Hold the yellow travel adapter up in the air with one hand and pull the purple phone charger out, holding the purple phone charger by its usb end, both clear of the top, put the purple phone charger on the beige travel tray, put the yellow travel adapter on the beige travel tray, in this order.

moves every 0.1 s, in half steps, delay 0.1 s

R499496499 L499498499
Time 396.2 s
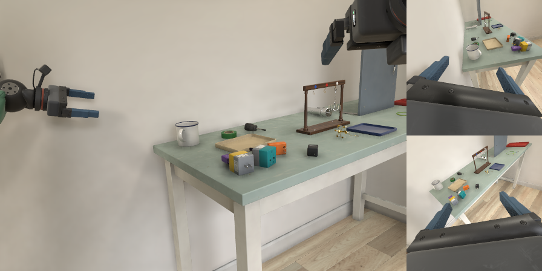C514 R561502357516535592598501483110e485534213 L416526470585524547536538415110e307564347

R495498510499498499500 L511502498505500503500
R490502525496492498500 L530510497512500508500
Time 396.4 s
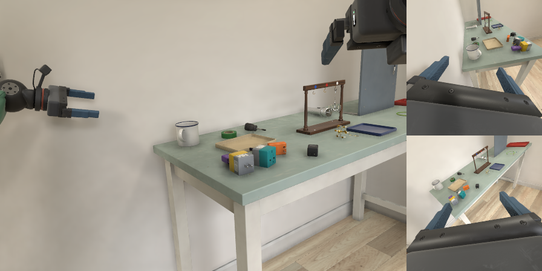C514 R561502358515536592599501483110e486534213 L417526470585524547536539415110e308564347

R483508544495488497500 L554520497519502515500
R483512558492484497500 L574526496523502523500
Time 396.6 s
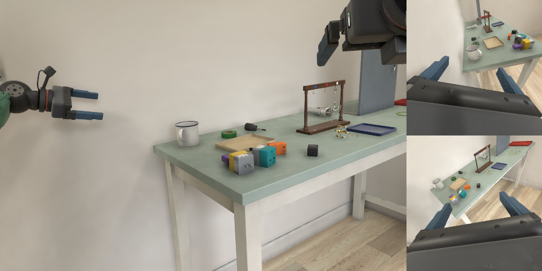C514 R559503362512537592599500487110e490533215 L422528469584525548534546418110e311565348

R478512571489480497500 L588526494521504527500
R474512576488476495500 L597522494518508529500
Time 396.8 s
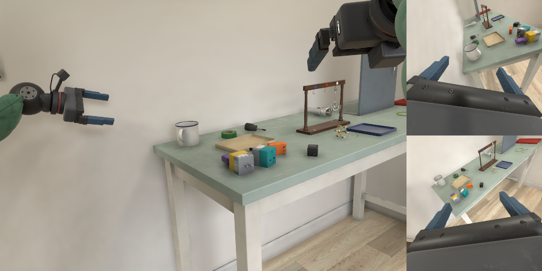C514 R558505370506541591600498494110e498533219 L432531469582529550528556422110e317565350

R471514579488474495500 L598522496515510532500e559494552
R470516583486472494500 L602520494511514533500e563488564
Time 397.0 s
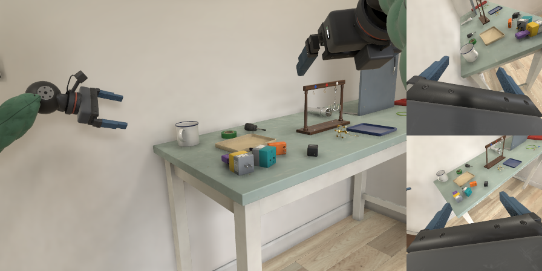C514 R555507378498545589600497503110e508531223 L442534469580536549518563424110e323565355

R470516583485472495500 L602516492502516533500e568482576
R471516582485472495500 L602512492495520534500e572474586
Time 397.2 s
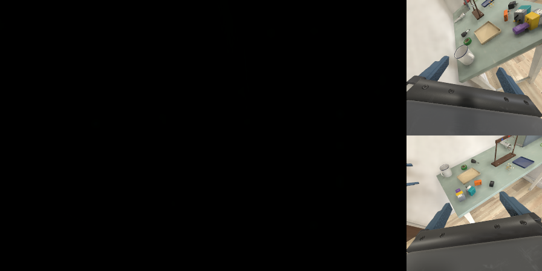C514 R553509385493548587599495511110e514529226 L451536468578542546509566425110e326564358

R471516582486470494500 L604512490490524533500e575464599
R471516579486470494500 L604512488484530533500e579454606
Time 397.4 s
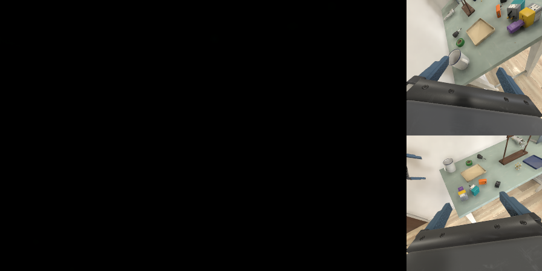C514 R550512396483554582597494524110e530524236 L465538468575555537492563423110e337560371

R473516572485472495500 L600510486480534531500e583446608
R474514566488474495500 L594506486476536530500e588438604
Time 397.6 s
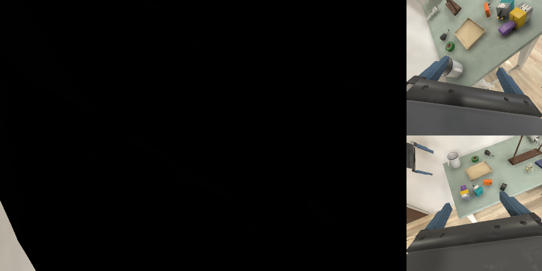C514 R547514404476559577594494534110e539519243 L476540466572565525476556421110e345555382

R475512562488476495500 L587506484473538527500
R477512558488478495500 L576504483473538524500
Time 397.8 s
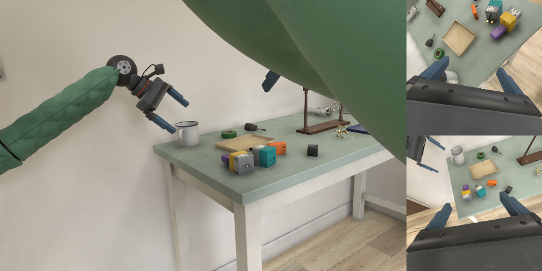C514 R545516411470563572590494543110e547515251 L485541465567574509460545420110e354548392

R479510551490478495500 L565502482473538518500
R479512548490478495494 L558502483474536515490
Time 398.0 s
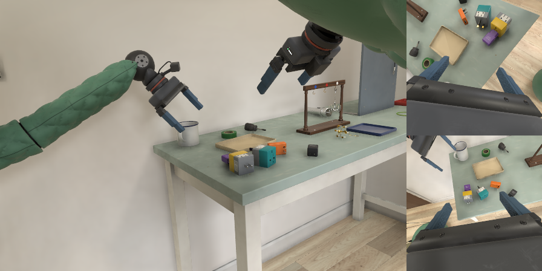C514 R543518417466566566586494550110e553511258 L493542464561579493447534423110e362542399

R480512547490480495500 L552504483475534514500
R479510546490482498487 L546502486477534513480
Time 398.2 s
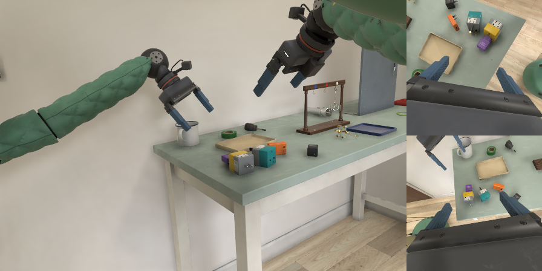C514 R541519422462569561582495557104e557508265 L499543462555581478436524427102e370536403

R481512541492482497500 L539504484478532512500
R481514541492482497494 L535506485480530510490
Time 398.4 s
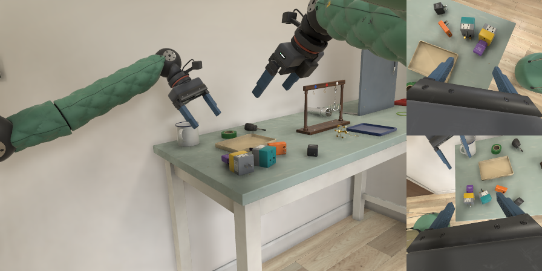C514 R540521427459572556578497562097e560506272 L503544461548581465426516434090e377530407

R481514539490482495500 L531508483483528508500e563434535
R481512536492484497493 L525508486484524506490e550432541
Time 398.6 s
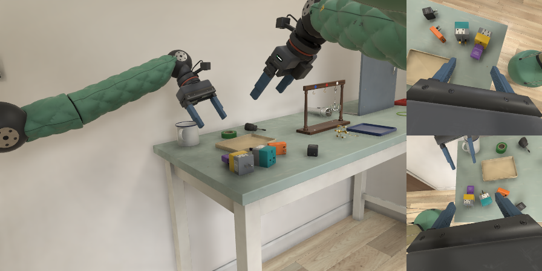C514 R538523431456574551574498567091e562506279 L507545459541579455420509441080e383524410

R480512531495486497500 L518510487486522505500e545434538
R482514524495488497500 L513510488487516504500e542444526
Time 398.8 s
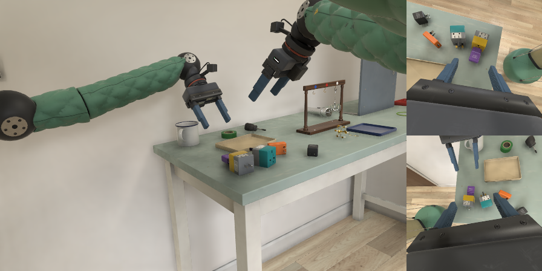C514 R537525434455575547571499570084e562506282 L509546458537578449416505446070e384521412

R486512518496490498500 L506510489491512502500e534454518
R488512513496494498500 L503510489494510503500e529462514
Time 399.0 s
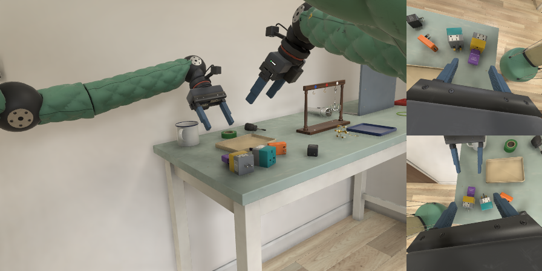C514 R535527438453577543567500574084e562507289 L510548457532576443412501452070e388515415

R490508506499496499500 L499504493e523472511
Le518480505
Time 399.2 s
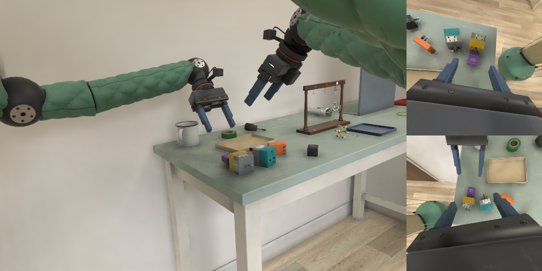C514 R534528439453578542566500575084e562508291 L511549456530575442411500454070e389513416

R496496498500500500500
hold
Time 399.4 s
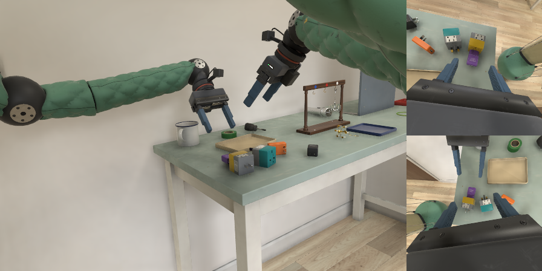C514 R534528439453578542566500575084e562507291 L511549456530575442411500454070e388513417

R499496499 L499498499
hold
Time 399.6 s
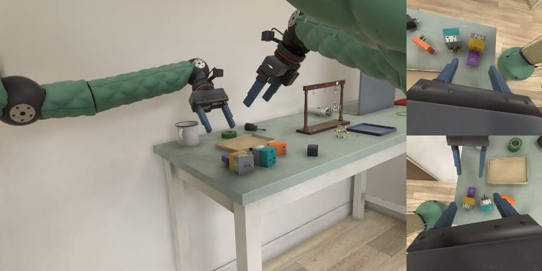C514 R534528439453578542566500575084e562508291 L511549456530575442411500454070e388513417

hold
R497494497
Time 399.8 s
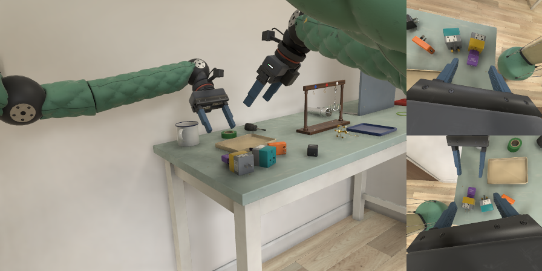C514 R534528439453578542566500575084e562508291 L511550456530575442411500454070e389513417

R497492497
hold
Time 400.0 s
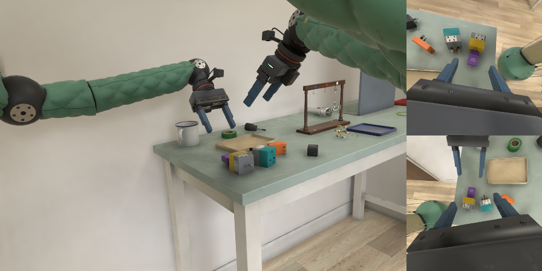C514 R534528439453578542566500575084e562507291 L511550456530575442411500454070e389513417

hold
hold
L501518489500502500497
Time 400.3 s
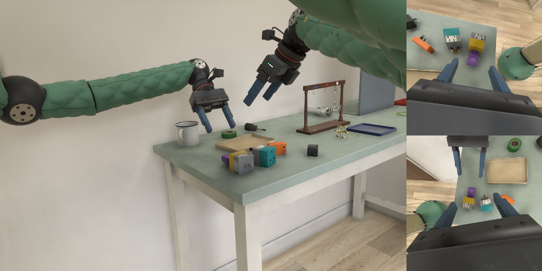C514 R534528439453578542566500575084e562507291 L511549456530575442411500454070e389513417

L507540481
L509558474500502500500
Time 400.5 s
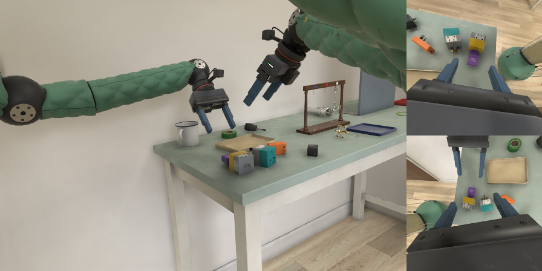C514 R534528439453578542566500575084e562507291 L511552455530575441411500455067e390514415

L510560472501502499493
R497496497 L509558474
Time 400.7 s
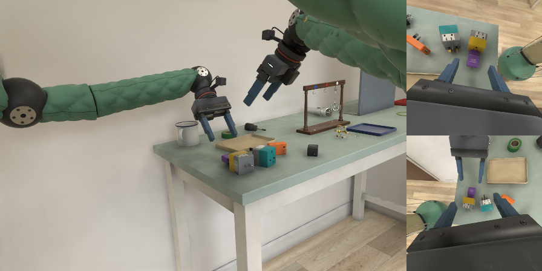C514 R534528439453578542566500575084e562507291 L513559453529575441411500455060e391516413

L507548478500502500492
L504534483
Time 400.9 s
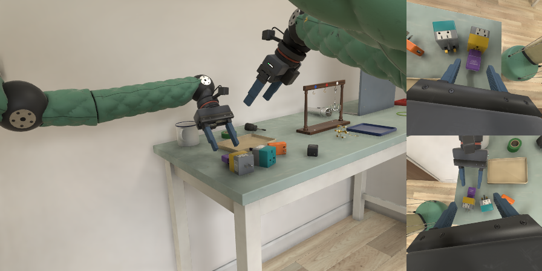C514 R534528438453578542566500575084e562507291 L514565450529575441410500456052e392517411

L502520487
L500510492
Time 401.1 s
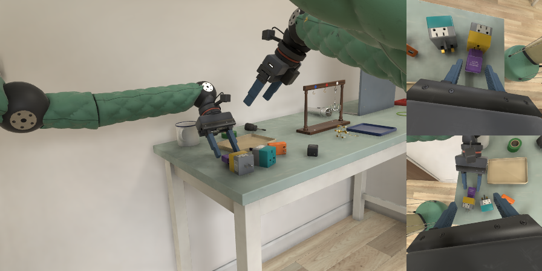C514 R534528438453578542566500575084e562507291 L514569449528575440410499456052e393517410

hold
hold
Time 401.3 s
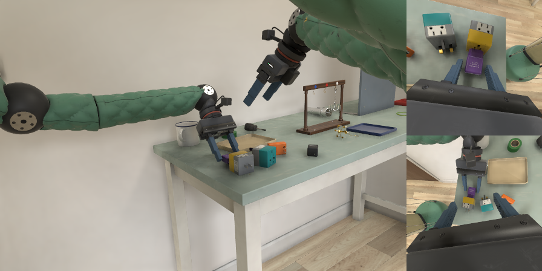C514 R534528438453578542566500575084e562507291 L515570448529575441410499456052e393517410

hold
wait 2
L496492498
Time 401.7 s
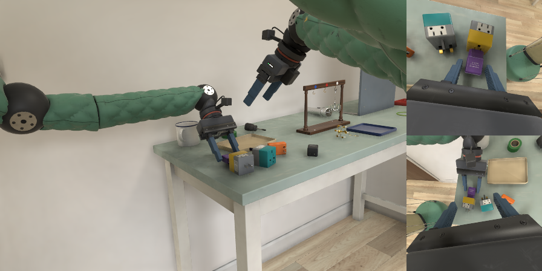C514 R534528438453578542566500575084e562507291 L515570448529575441410500456052e393517410

L495492497
hold
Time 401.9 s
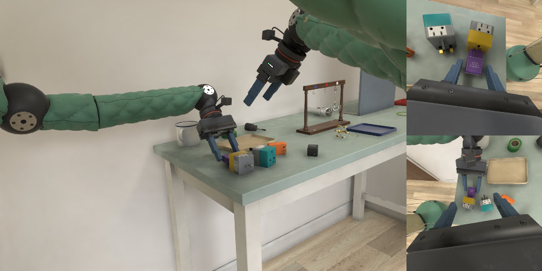C514 R534528438453578542566500575084e562507291 L514569448529575441410500456052e393517410

hold
L499496499500500500460
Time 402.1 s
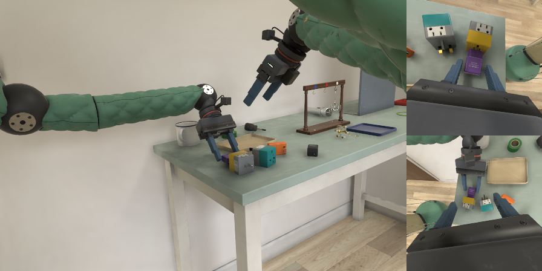C514 R534528438453578542566500575084e562507291 L514569448529575441410500456052e393517410

L499496499500500500460
L497494497501500499460
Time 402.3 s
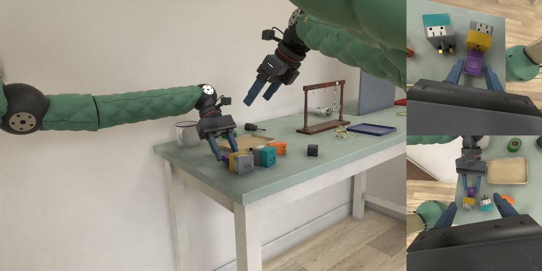C514 R534528438453578542566500575084e562507291 L514569448528575441410499456036e393517410

L496494498501500499490
L496496498500500500490
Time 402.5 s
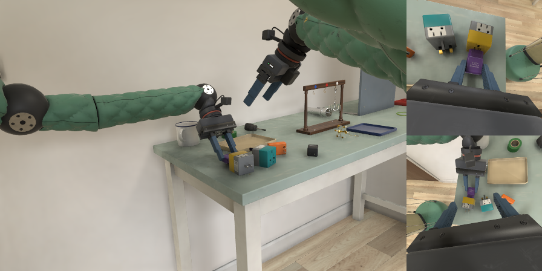C514 R534528438453578542566500575084e562507291 L514569448529576441410500456036e392518410

L497486497500500500490
L497470497
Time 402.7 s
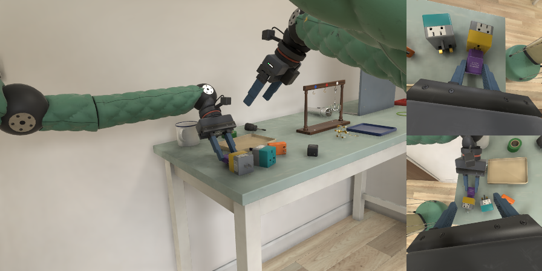C514 R534528438453578542566500575084e562507291 L514569448529576441410500456036e392518410

L497446500
L497428503499496499500e506478519
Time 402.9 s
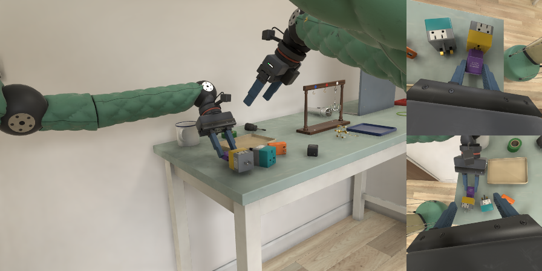C514 R534528438453578542566500575084e562507291 L514564448529576441410500456036e392518410

L498422507499486499500
L498428515497474500500
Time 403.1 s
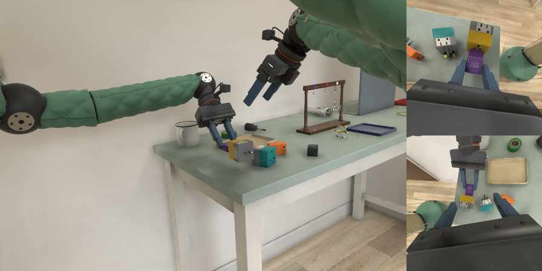C514 R534528438453577542566500575084e562507291 L514556449531576443412500453036e389517412

L498440518497468500500
L497452521499466499500
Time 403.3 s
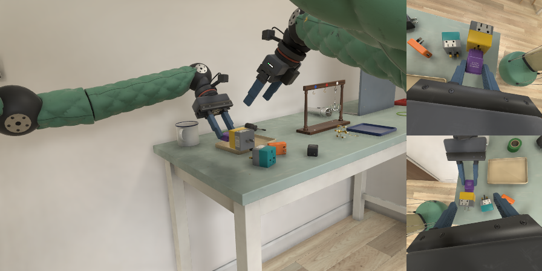C514 R534528438453578542566500575084e562507291 L514550451538575446418500443036e387519412

L498466518500470500500
L498474515500474500500
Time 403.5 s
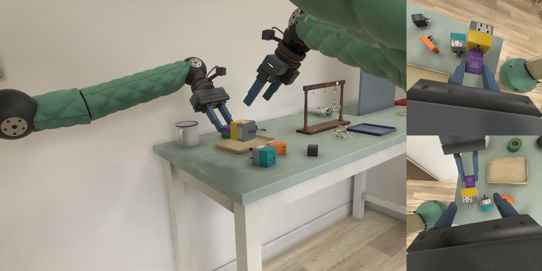C514 R534528438453578542566500575084e562507291 L514547453543575451425500434036e384521412

L499478511500480500500
L497482508499484499500
